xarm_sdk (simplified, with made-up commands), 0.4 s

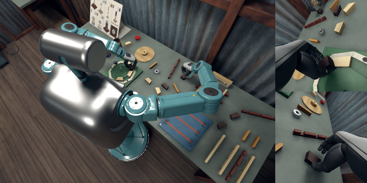R 531 -329 57, 0 0 -100, 67 75 0, 40, tips 15 19 124, 21 74 126, 4 74 125. L 421 65 68, -8 10 -99, -61 78 13, 23, tips 15 -27 124, 21 -65 125, 4 -65 126. Base. Camera -102 -403 967, 35 31 -88, 48 -87 -12
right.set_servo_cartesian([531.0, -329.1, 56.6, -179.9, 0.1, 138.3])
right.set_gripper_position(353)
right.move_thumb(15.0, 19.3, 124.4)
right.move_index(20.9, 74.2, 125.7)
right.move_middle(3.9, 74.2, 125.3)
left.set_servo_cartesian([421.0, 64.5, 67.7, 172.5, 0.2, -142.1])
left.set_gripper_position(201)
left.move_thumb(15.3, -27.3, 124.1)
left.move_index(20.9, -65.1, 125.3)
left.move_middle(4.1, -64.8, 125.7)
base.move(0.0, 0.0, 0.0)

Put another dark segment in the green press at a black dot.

right.set_servo_cartesian([531.9, -329.0, 23.2, -179.9, 0.2, 138.3])
right.set_gripper_position(351)
right.move_thumb(14.9, 19.1, 124.4)
right.move_middle(3.9, 73.4, 125.3)
left.set_servo_cartesian([419.8, 63.3, 45.6, 174.6, 0.2, -142.6])
left.set_gripper_position(71)
left.move_thumb(16.4, -45.1, 119.1)
left.move_index(21.0, -54.3, 122.4)
left.move_middle(4.8, -57.4, 123.1)
base.move(-0.2, 0.0, 0.0)
